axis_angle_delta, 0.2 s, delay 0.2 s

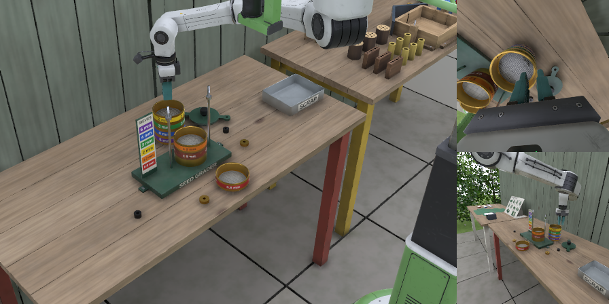R 902 92 148, 0 0 -100, 83 -55 0, 20. Base. Camera -408 1129 1201, 55 -56 -62, -71 -71 1

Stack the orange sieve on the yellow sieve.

position: -7.0 2.4 1.0; rotation: -0.05 0.03 1.00 6.1
base: 0.0 0.0 0.0
